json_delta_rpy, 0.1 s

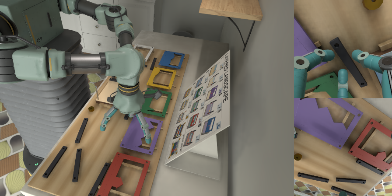R 599 -287 960, 0 0 -100, -1 -100 0, 142, tips 0 -89 143, 77 44 143, -77 44 143. L 534 -122 851, 0 0 -100, -100 -4 0, 34, tips 0 25 147, 21 -12 147, -21 -12 147. Base. Camera 770 -735 1499, -19 73 -66, 96 28 3

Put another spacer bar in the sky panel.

{"left": {"position": {"x": -0.3, "y": -0.8, "z": -0.4}}}
